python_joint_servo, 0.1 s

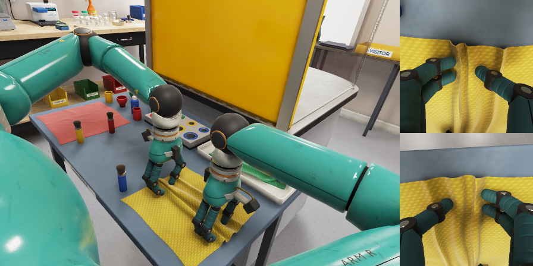R joints 113 60 -74 124 93 -88 -89, 406 -94 16, -1 -1 -100, -100 1 1, 38, tips 0 -27 145, 12 27 146, -12 29 146. L joints 124 60 -88 123 -83 77 89, 408 84 15, -1 -1 -100, 100 0 -1, 25, tips 0 20 143, 12 -22 145, -12 -22 145. Torso joints 343. Base. Camera 84 -307 470, 65 57 -50, 69 -72 7
right.servo_j([1.972, 1.040, -1.296, 2.171, 1.629, -1.527, -1.552])
right.gripper.move(0.038)
right.move_thumb(0.000, -0.027, 0.145)
right.move_index(0.012, 0.027, 0.146)
right.move_middle(-0.012, 0.029, 0.146)
left.servo_j([2.165, 1.041, -1.528, 2.151, -1.445, 1.352, 1.557])
left.gripper.move(0.025)
left.move_thumb(0.000, 0.020, 0.143)
left.move_index(0.012, -0.022, 0.145)
left.move_middle(-0.012, -0.022, 0.145)
torso.move(0.343)
base.move(0.000, 0.000, 0.000)

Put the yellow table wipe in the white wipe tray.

right.servo_j([1.972, 1.039, -1.298, 2.171, 1.624, -1.527, -1.551])
right.gripper.move(0.052)
right.move_thumb(0.000, -0.036, 0.145)
right.move_index(0.012, 0.034, 0.147)
right.move_middle(-0.012, 0.035, 0.147)
left.gripper.move(0.052)
left.move_thumb(0.000, 0.036, 0.146)
left.move_index(0.012, -0.035, 0.147)
left.move_middle(-0.012, -0.035, 0.147)
